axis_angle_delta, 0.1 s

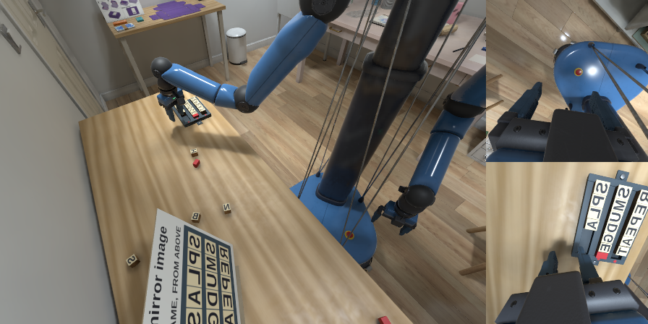R 171 -738 848, -4 -12 -99, -99 16 2, 41. L 133 211 576, 0 0 -100, -8 -100 0, 94. Base. Camera 703 -89 1448, -54 -33 -77, -46 88 -6

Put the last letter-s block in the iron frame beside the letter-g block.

right position: 5.7 2.8 -0.1; rotation: 0.03 0.02 1.00 18.4
base: 0.0 0.0 0.0
